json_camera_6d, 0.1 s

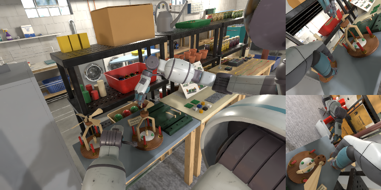R -13 45 980, -11 81 58, -53 44 -72, 0, tips 21 46 153, 24 73 155, 9 55 79. L -136 269 869, -8 73 68, 9 68 -73, 16, tips 21 -33 153, 23 -84 155, 9 -54 93. Base. Camera 1546, -11 -88 -46
{"right": {"position": [-0.013, 0.045, 0.980], "rotation": [0.838, 0.387, -0.384, -0.535, 0.443, -0.720], "gripper": 0.000, "thumb": [0.021, 0.046, 0.153], "index": [0.024, 0.073, 0.155], "middle": [0.009, 0.055, 0.079]}, "left": {"position": [-0.136, 0.269, 0.869], "rotation": [0.993, 0.001, 0.119, 0.086, 0.683, -0.725], "gripper": 0.016, "thumb": [0.021, -0.033, 0.153], "index": [0.023, -0.084, 0.155], "middle": [0.009, -0.054, 0.093]}, "base": [0.000, 0.000, 0.000]}

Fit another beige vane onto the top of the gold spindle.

{"right": {"position": [-0.012, 0.062, 0.988], "rotation": [0.841, 0.388, -0.376, -0.529, 0.448, -0.721], "gripper": 0.000, "thumb": [0.023, 0.056, 0.150], "index": [0.026, 0.064, 0.152], "middle": [0.009, 0.055, 0.078]}, "left": {"position": [-0.136, 0.269, 0.869], "rotation": [0.993, 0.001, 0.119, 0.086, 0.684, -0.725], "gripper": 0.016, "thumb": [0.022, -0.033, 0.153], "index": [0.023, -0.084, 0.155], "middle": [0.009, -0.054, 0.093]}, "base": [0.000, 0.000, 0.000]}
